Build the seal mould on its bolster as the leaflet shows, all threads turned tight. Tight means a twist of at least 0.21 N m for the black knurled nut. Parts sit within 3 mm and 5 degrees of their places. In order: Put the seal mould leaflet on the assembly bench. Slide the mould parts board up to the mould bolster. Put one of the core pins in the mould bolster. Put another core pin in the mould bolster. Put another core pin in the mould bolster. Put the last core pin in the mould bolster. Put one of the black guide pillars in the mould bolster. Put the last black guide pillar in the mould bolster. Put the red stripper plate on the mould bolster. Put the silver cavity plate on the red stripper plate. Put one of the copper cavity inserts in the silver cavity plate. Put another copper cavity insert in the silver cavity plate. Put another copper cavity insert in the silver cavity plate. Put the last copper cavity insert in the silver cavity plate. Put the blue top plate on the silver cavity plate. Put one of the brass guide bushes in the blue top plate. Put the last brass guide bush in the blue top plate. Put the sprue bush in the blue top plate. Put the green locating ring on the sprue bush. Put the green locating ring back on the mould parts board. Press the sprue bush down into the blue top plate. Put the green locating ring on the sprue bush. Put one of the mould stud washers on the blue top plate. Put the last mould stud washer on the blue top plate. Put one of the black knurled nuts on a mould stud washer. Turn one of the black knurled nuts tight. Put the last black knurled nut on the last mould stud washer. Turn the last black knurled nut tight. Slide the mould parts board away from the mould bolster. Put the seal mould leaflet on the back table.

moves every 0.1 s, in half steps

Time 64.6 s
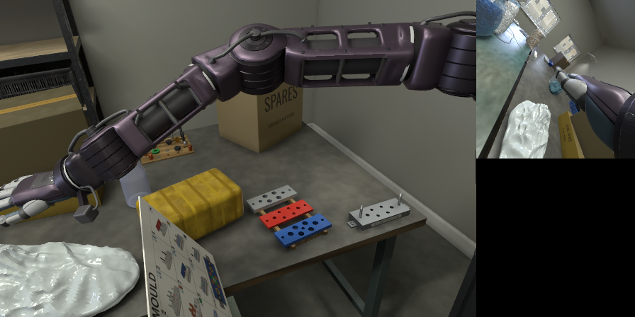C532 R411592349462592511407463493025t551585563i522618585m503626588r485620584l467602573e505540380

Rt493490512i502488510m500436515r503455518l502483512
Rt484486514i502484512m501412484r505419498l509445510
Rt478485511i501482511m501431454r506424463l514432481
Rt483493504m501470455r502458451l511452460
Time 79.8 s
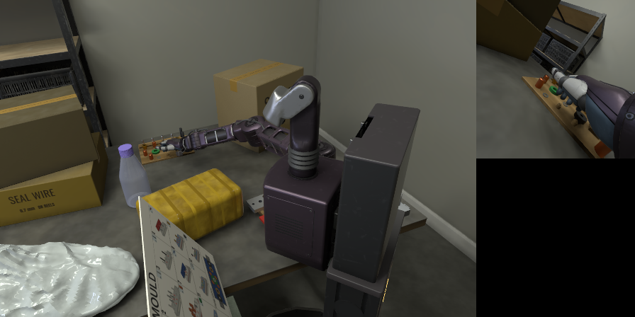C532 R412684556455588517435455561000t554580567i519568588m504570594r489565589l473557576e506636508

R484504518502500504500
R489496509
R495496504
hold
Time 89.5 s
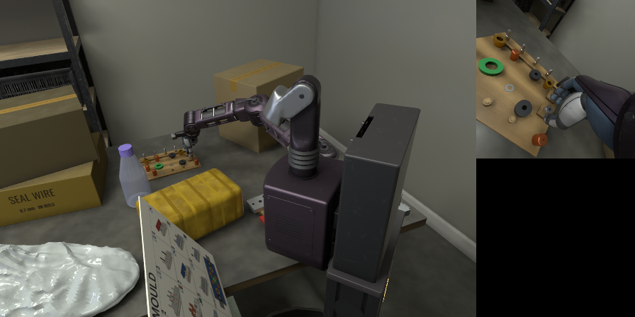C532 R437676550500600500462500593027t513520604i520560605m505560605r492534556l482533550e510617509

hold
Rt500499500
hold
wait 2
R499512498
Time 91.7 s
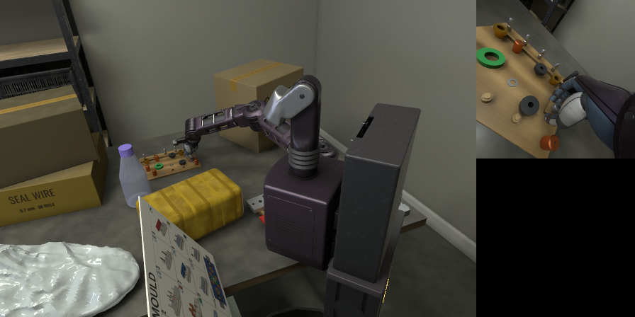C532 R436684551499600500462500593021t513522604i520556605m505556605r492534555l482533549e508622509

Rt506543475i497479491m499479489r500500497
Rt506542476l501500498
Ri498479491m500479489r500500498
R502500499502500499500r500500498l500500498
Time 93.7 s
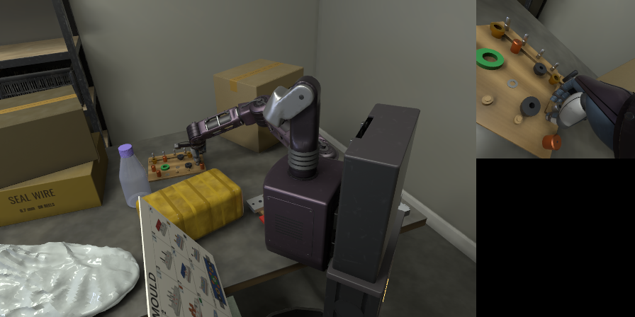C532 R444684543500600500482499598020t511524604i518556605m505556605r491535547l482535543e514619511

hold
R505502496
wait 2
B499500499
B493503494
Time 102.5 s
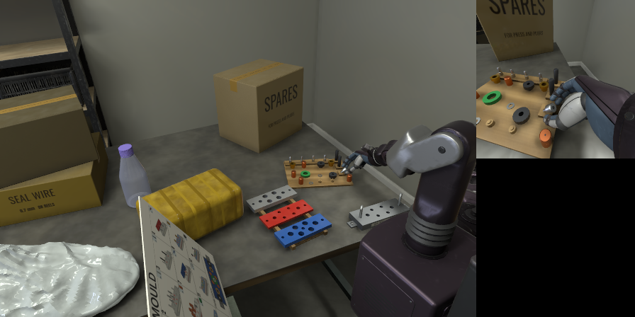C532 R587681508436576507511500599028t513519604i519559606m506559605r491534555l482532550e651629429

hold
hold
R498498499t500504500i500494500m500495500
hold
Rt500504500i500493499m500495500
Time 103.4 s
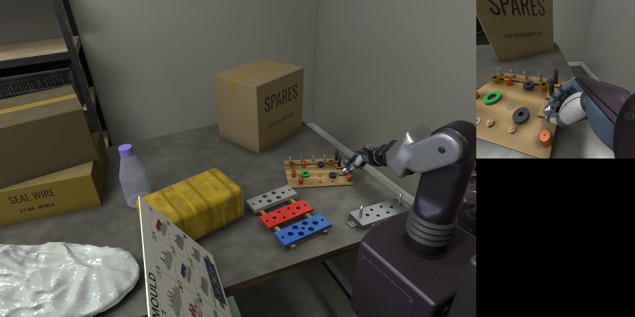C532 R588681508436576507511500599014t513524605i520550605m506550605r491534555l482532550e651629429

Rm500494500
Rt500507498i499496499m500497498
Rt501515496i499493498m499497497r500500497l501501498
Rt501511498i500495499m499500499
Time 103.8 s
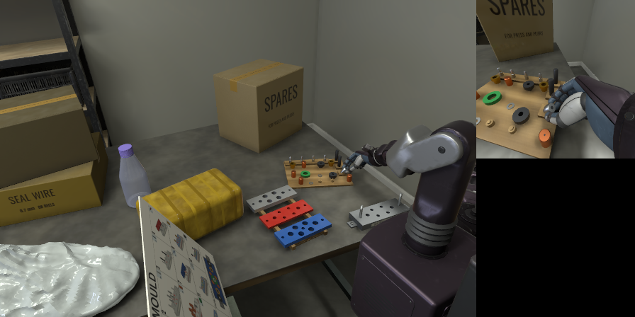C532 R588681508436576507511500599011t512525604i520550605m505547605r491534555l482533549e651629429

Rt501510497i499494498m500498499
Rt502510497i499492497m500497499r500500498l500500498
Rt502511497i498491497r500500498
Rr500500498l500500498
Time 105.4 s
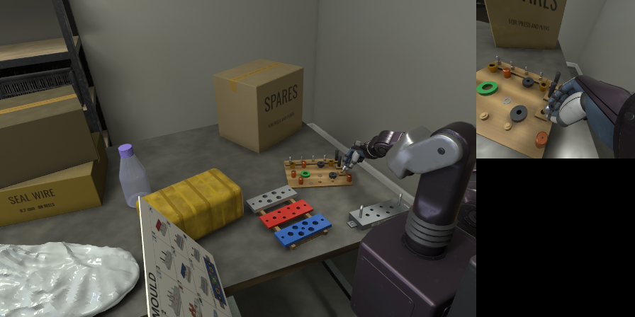C532 R588678509458591505506498600010t512527604i520551606m505547604r492536547l481535542e647623432

R489494498501496469500
R489496498499496468500
R491496499499496468500
R490496501499494468500
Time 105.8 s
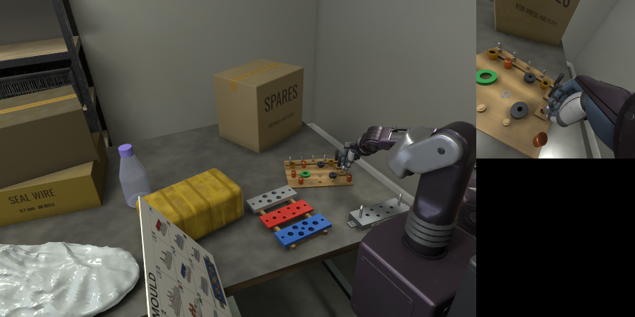C532 R586677509479598504503497600010t512527604i520551606m505547604r492536547l481535542e641620435

R488496499500494471500
R489496498499496476500
R492498497500498481500
R497498498500498486500i498490496m500499500
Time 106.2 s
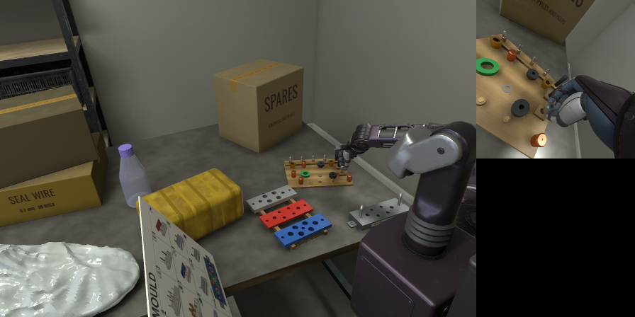C532 R585677509497600503499497600010t512527604i520551606m505547604r492536547l481535542e635618438

R498498499
hold
hold
hold
hold
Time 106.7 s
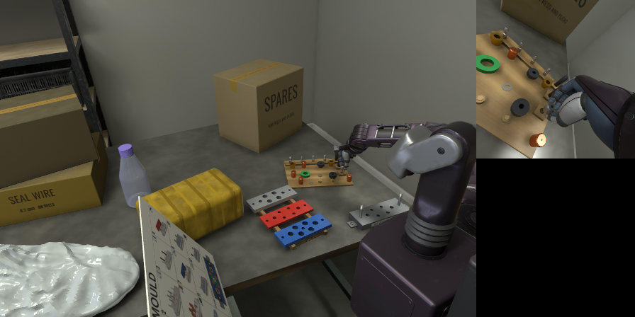C532 R585677509500600503498497600010t512527604i520551606m505547605r492536547l481535542e634618439

R498500496501500503500
R496502495
R498504496502500504500
R497504498
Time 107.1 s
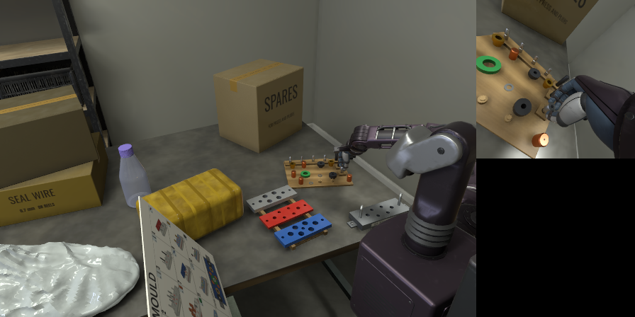C532 R585678508498600503498496600010t512527604i520551606m505547605r492536547l481535542e635618438

R498504499
R498504499
R499506497
R499506497
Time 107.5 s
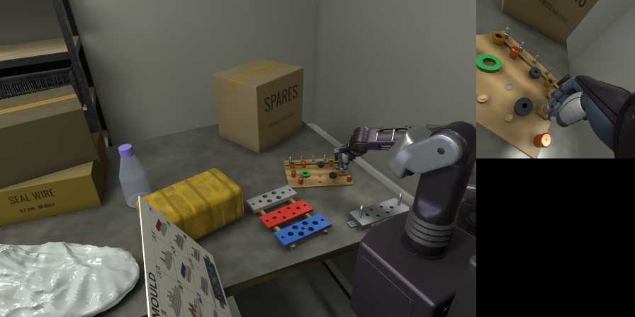C532 R585679509498600504498496600010t512527604i520551606m505547605r492536547l481535542e635619439

hold
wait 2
R499500497
R499502497
R499502497
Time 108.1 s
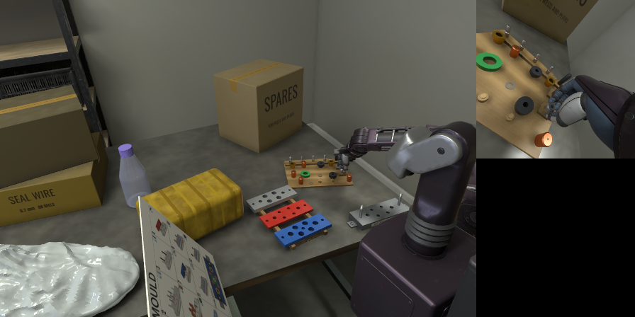C532 R585680508498600504498496600010t512527604i520551606m505547605r492536547l481535542e635619439

R498500499
hold
hold
hold
Rt502505499i499494498m500499500
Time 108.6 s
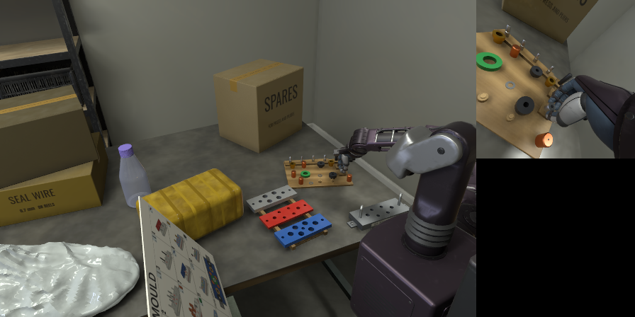C532 R585680509497600504498496600010t512527604i520551606m505547605r492536547l481535542e634619439

Rt499500500i500499500m500499500
Rt500498500i500502500m500502500
Rt500496500i500504500m500505500
Rt500490500i500511500m500515500r500500501l500500501
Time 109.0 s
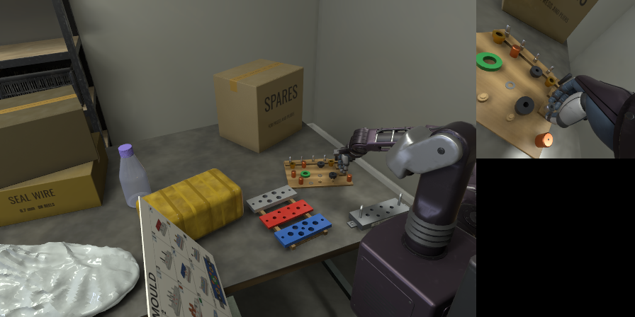C532 R584680509498600504498496600014t512524604i520553606m505549605r492536547l481535542e634619439

Rt501491500r500497503l501498504
Rt501495500i500506500r500498505l500499503
Rr500499503l501498505
Rt500501500r500500502
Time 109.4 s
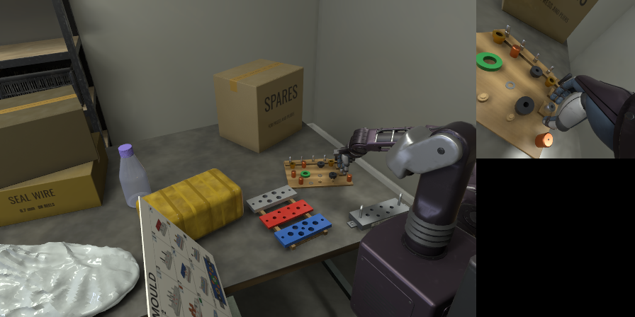C532 R584680509497600504498496600033t513516604i520562606m505562605r492534551l482534546e634619439

Rr500500502l500499503
hold
Rr500500502l500500501
Rr500500502l501500501
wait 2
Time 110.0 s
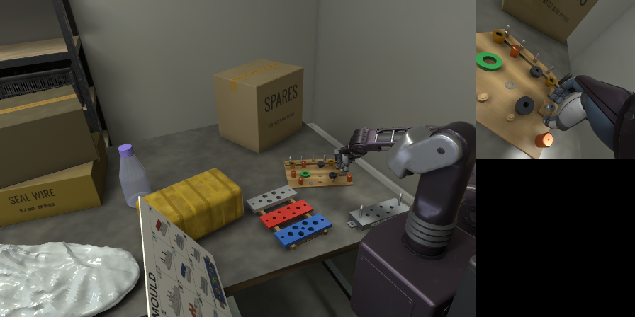C532 R584680509497600504498496600032t513517604i520562606m505562605r492534555l482532550e634619439

R496502499501502498500i500499499m500499500r500500501
R493506500502502497500
R493510500502502497500
R497512498
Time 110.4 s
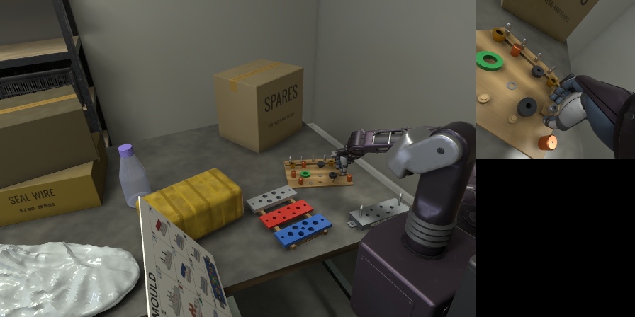C532 R584682509499600505500495600031t513517604i520561605m505561605r492534555l483533550e633620439

R499512497
R499510497
hold
R498504499
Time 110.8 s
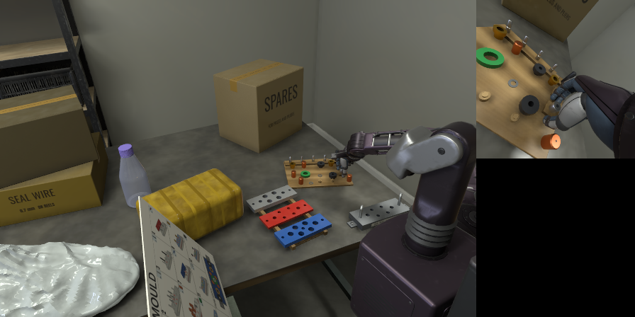C532 R584683509499600505500495600031t513517604i520561605m505561605r492534555l483533550e633621440

R498504499t500505500i500496500m500496500
hold
Rm500495500
Rt501505500i500496500m500495500
Rt500505500m500498500
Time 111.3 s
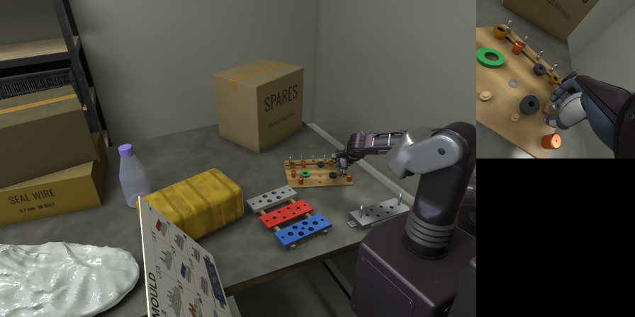C532 R583683509499600505500495600024t512520605i520556605m505556606r492534555l482533550e633621440

Rt500501500i500496500m500501500
Rt502516496i499495499m500493497r500500499l500500499
Rt504531487i498487495m499484493r500500498l500500498
Rt506542478i497481492m499479490r500500497
Rl501500498
Ri498480492m500479490r500500498l501500498
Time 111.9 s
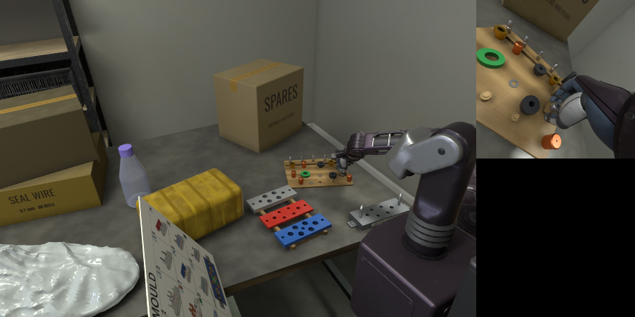C532 R583683509499600505500495600019t512522604i518554604m505554605r492533553l483533547e633621440

Rr500500498
Ri499483493m500481491r500500498l500500498
hold
R500510500498500499500r500500498l500500498
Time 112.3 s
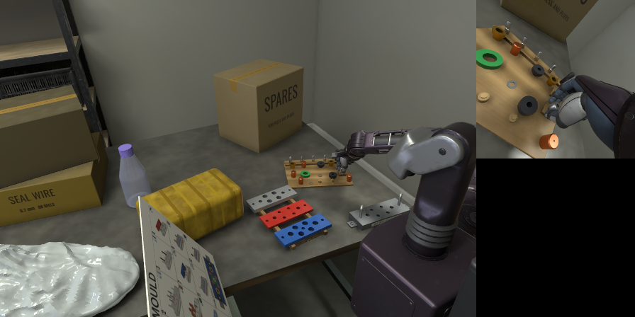C532 R584682509499600505500495600013t515526604i520551604m509553605r492533550l483533545e633620440

hold
hold
R497504498t503535481i497486494m496483491l500501499
R495500497t501523490i498493497m496490495r500500501l500500501
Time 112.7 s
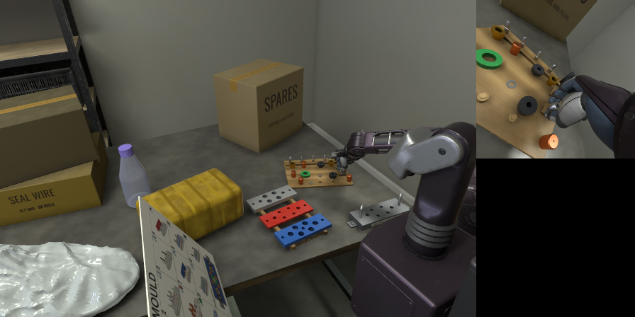C532 R584682509499600505500495600013t515526604i520551604m510553605r492533549l482533544e633620440

R495498497t499504499i499503501m496500499r499500505l500500504
Rt498494501i500508502m497506501
Rt499492501i501509501m499506501r500500503
Rt500491501i501508501m499506501r500500502l500500501
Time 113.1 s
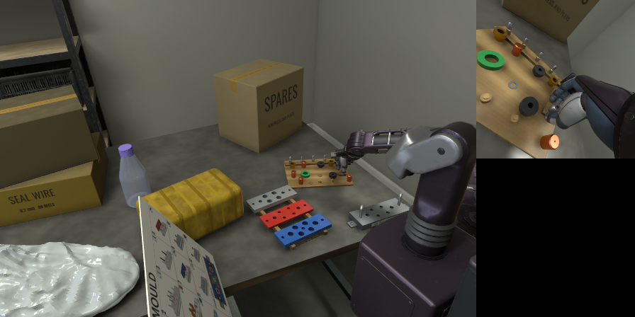C532 R583682509499600504500496600022t513523604i520557605m506557605r492533554l482533548e633620440

Rt500493501i500502500m499502500l500500502
Rt500497500
Rt500501500r500501501
R500498500
hold
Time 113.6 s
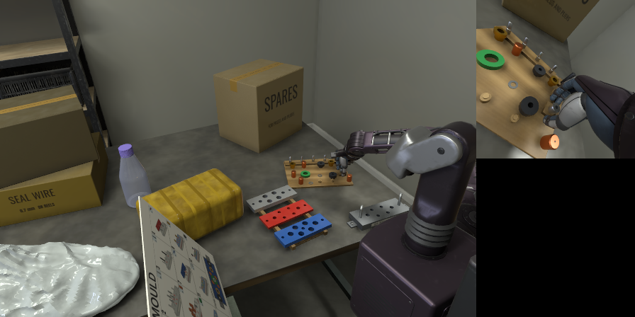C532 R583682509500600504500496600029t513518604i520560605m505560605r492534555l482533550e633620440

Rt500501500
hold
hold
hold
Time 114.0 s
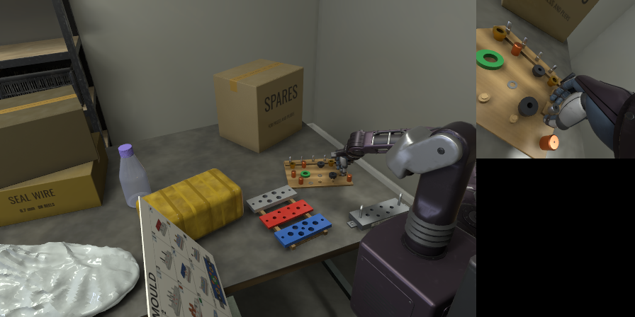C532 R583682509499600504500496600028t513519604i520560605m505560605r492534555l482533550e633620440

hold
hold
hold
hold
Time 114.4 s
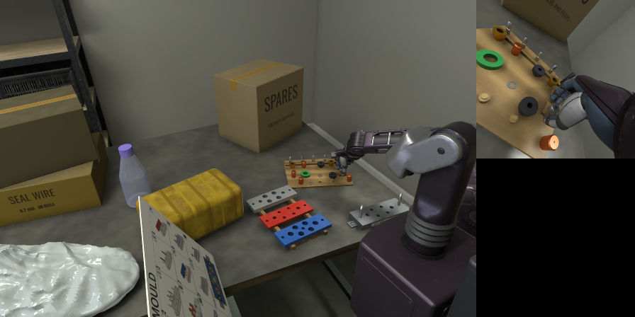C532 R583682509499600504500496600028t513519604i520560605m505560605r492534555l482533550e633620440

hold
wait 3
R500496493
R499492490
R498480492
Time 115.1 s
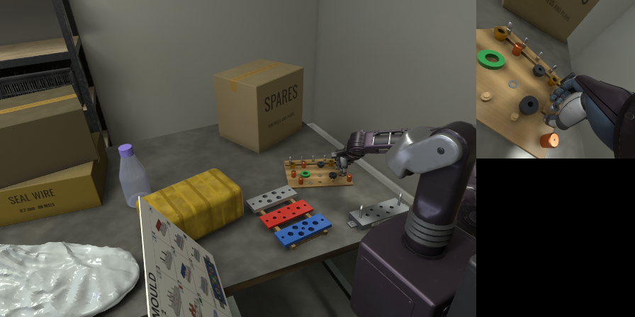C532 R583682508499600504500496600028t513519604i520560605m505560605r492534555l482533550e633620439

R499468494e501482498
R492456490
R488450482500498500500
R484460480501488503500
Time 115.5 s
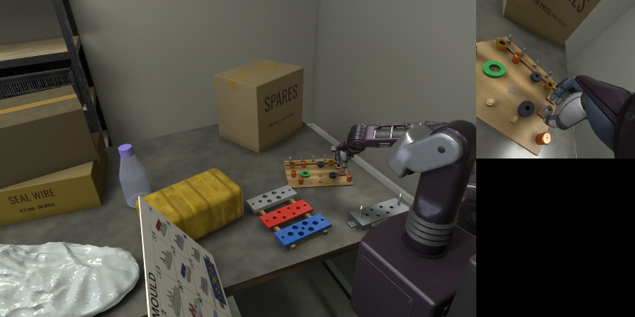C532 R582674506499600505499495600028t513519604i520560605m505560605r492534555l482533550e634616438

R482474483501476506500
R481486485503466507500
R481492485503462509500
R481494482502462511500
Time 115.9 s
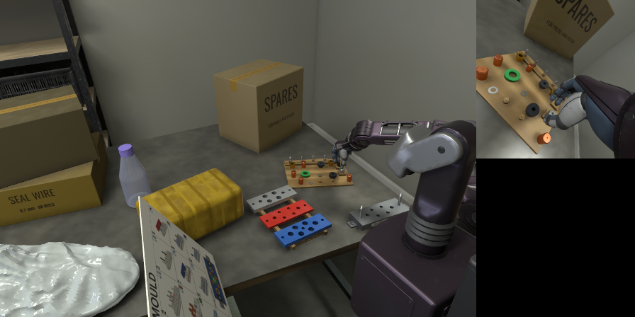C532 R578670503494600505478493597028t513519604i520560605m505560605r492534555l482533550e639616436

R478494483502462511500
R475496483502462508500
R475498483502462508500
R473500482503460509500e507508497
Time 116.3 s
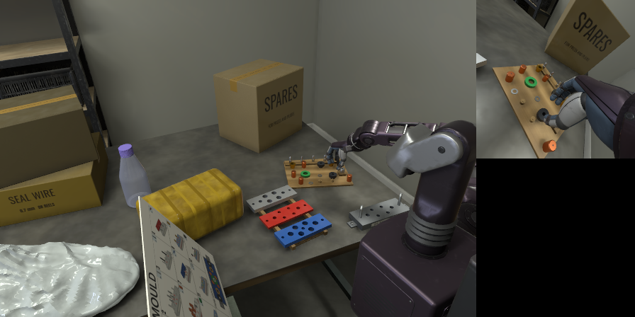C532 R573669500486599504453490588028t513519604i520560605m505560605r492534555l482533550e641618435

R476500482503460509500e503506499
R478500483503462509500
R478502486502462511500
R480504487501460510500
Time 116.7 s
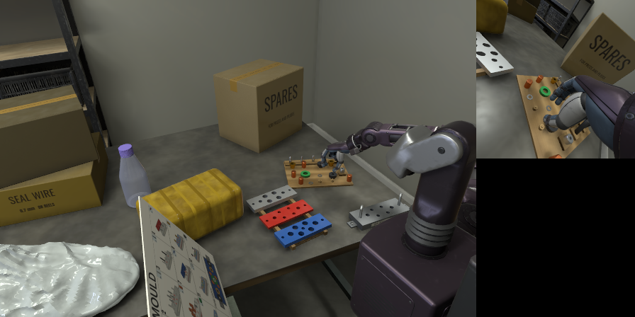C532 R569670497479598501434485574028t513519604i520560605m505560605r492534555l482533550e642621435

R482504488502462508500
R480506487503468507500
R481508485503476507500
R483518486502486504500
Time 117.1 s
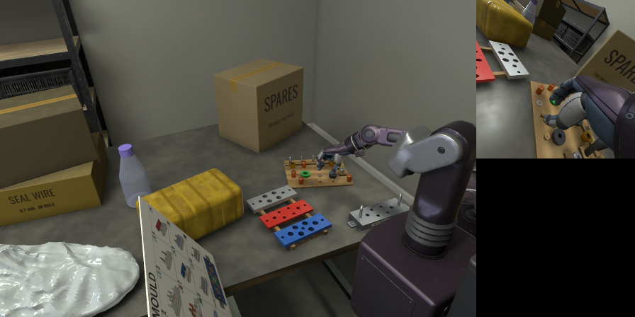C532 R565671495474596496419480555028t513519604i520560605m505560605r492534555l482533550e640626436

R486526488
R490520493
hold
hold
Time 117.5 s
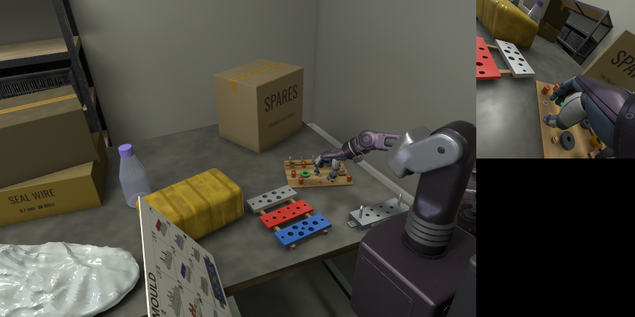C532 R563675493473596496417479552028t513519604i520560605m505560605r492534555l482533550e639628437

R499498497
hold
Rt504502500i500503500
Rt524513498i502519500m501511503r500499504l500500501
Rt540530487i502539493m500530502r499508529l500499511
Rt539545473i502547484m499555490r495543545l494518534
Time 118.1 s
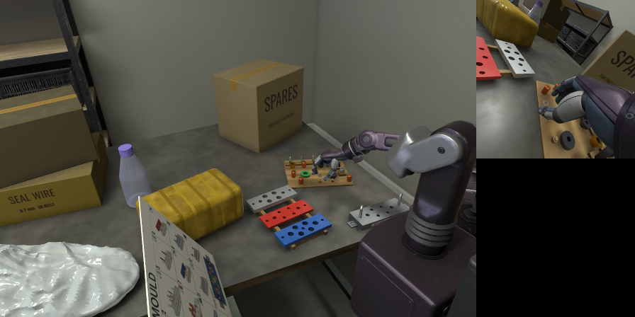C532 R563675493473596496417479552033t536531603i521579605m506572608r491532565l482532553e639628437

Rt517551464i501537480m498554481r494580526l484554531
Rt494543467i500520485m498537479r495574501l482565511
Rt487524482i500509492m499515487r498543485l489551489
Rt491509495i500501499m500504495l497518490
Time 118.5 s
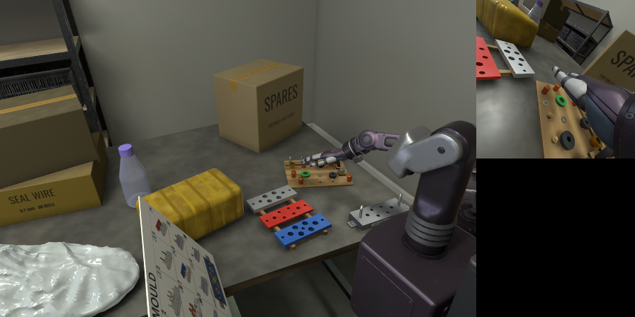C532 R563675493473596496417479552024t552585563i522616586m503627588r486613590l465594580e639628437

Ri499487508m500493505r500500499l501506495
Rt502497502i498467510m500472513r501484508l502495503
Rt503496503i498459503m500454509r502465508l505479507
Rt503496504i498467495m500457501r503458500l506465504
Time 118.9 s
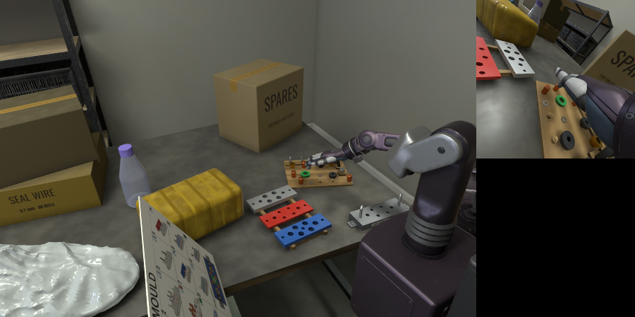C532 R563675493473596496417479552000t550584564i520585595m504599600r487598596l468591580e639628437

Rt504496503i499484494m500474496r502468493l505468497
Ri500494496m500490497l503481494
Rm500495497
Rl501497498
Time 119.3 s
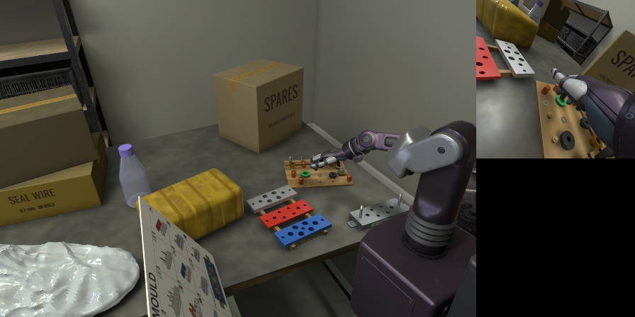C532 R563675493473596496417479552000t554581567i520568588m504573596r489567589l473559578e639628437

R497498498
R489498498500498500500 B499499497
R481498500 B499499494
R474498500500496500500 B498498491
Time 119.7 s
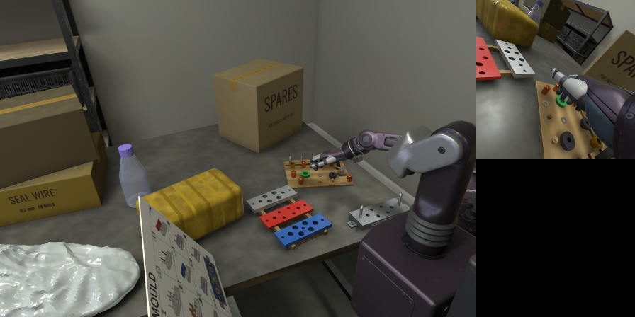C532 R562675493473596496417479552000t554580567i520568588m504571594r489566589l474557576e639628437

R465498499500496500500 B497497489
R456500498500494500500 B496496486
R452500498500494500500 B495496484
R446498500500492500500 B495496482
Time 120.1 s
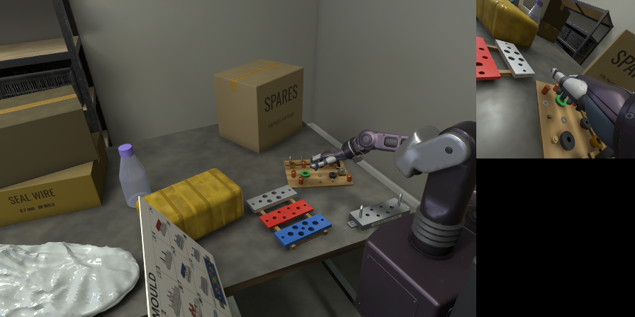C532 R563675493473596495417479552000t554580567i520568588m504571594r489566589l474557576e639629437

R438496498500492500500e453496521 B495495480
R436498500500492500500e451496520 B495495479
R434500500502492501500e450500520 B494495478
R432500500502490501500 B494495477
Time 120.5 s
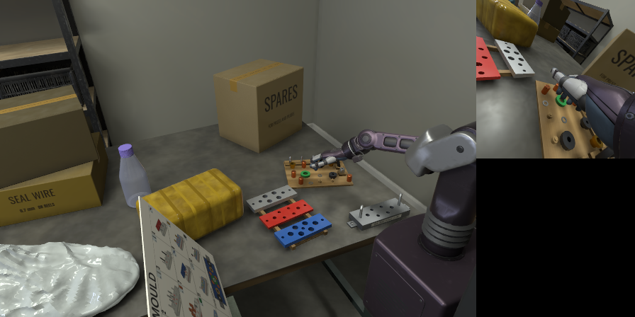C532 R562675493473596495417479552000t554580567i520568588m504571594r489566589l474557576e638628436

R431496498501490498500 B494494477
R432498498501490498500 B494494477
R432498499500492500500 B494494478
R437498498500492500500 B494495479
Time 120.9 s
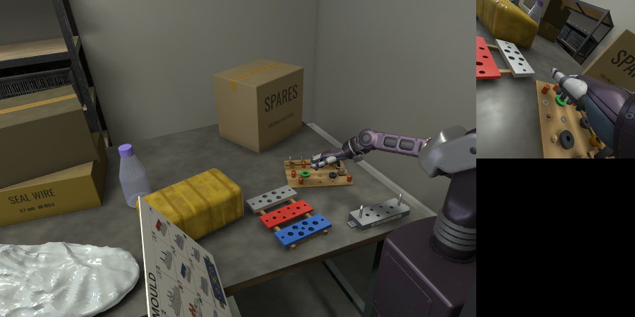C532 R563675493473596495417479552000t554580567i520568588m504571594r489566589l474557576e636630434

R439498500500492500500 B494496480
R446498500502492501500 B495496482
R451500500502494501500 B496496484
R460500500500496500500e460498509 B497496486
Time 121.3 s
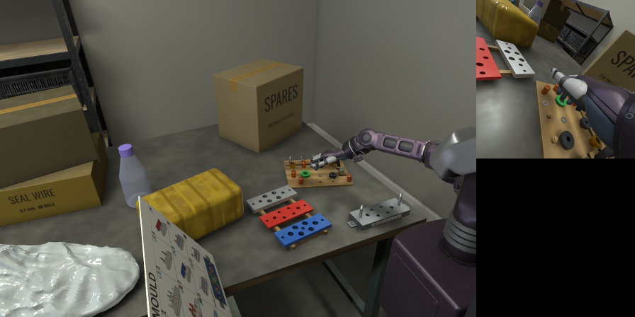C532 R563675493473596496417479552000t554580567i520568588m504571594r489566589l474557576e634632432

R467500498500496500500 B497497489
R475496500 B498498492
R484498499 B498499495
R490498499500498500500
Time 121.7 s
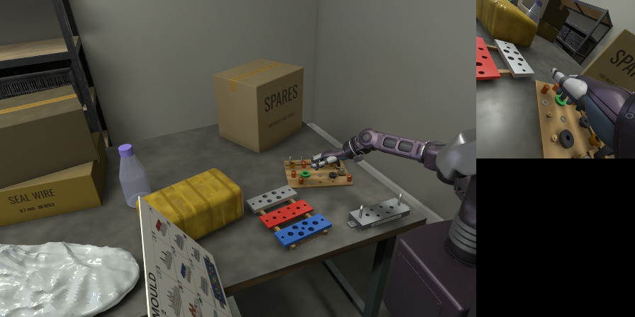C532 R563675493473596496418479552000t554580567i520568588m504571594r489566589l474557576e633631431

hold
hold
R501500498
hold
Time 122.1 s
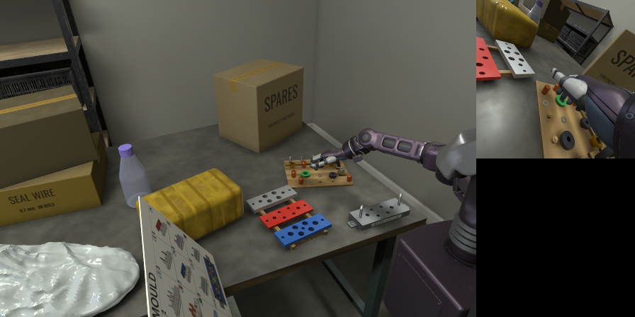C532 R563675493473596495417479552000t554580567i520568588m504571594r489566589l474557576e632631431

hold
hold
R499518497
R497538497498498499500
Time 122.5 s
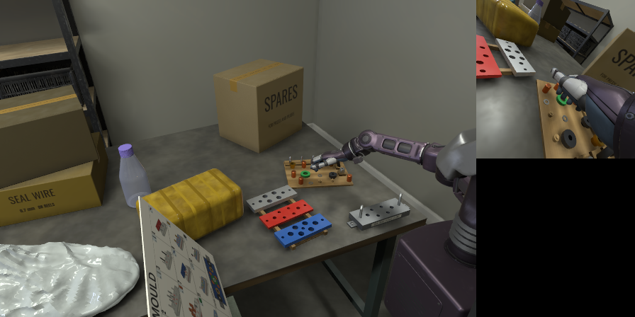C532 R563678493473596495417479552000t554580567i520568588m504571594r489566589l474557576e632632431

R497546497497498501500
R497542497
R497534497
R499528497
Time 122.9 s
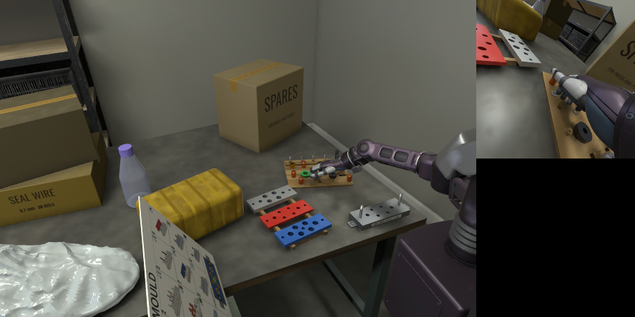C532 R562686493472596494417479551000t554580567i520568588m504571594r489566589l474557576e630638431

R502516494
R503508492
R503502492
hold
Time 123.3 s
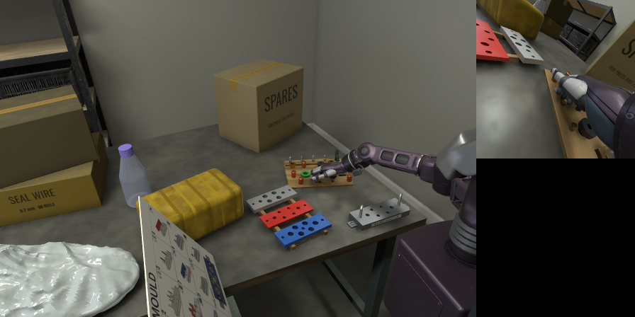C532 R563688492472596494417479551000t554580567i520568588m504572593r489566589l474557576e631640430

Rm501499500
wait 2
R505500491
R512500483
R521500475m500499501
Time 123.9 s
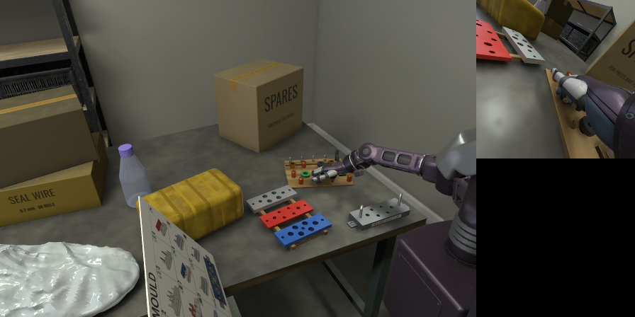C532 R564688491472596494417479551000t554580567i520568588m505572593r488568589l474557576e634639430

R525500468500498500500
R529500463m499497500r501497499e549486491
R530502460498498499500m499496500r501496499
R532502460
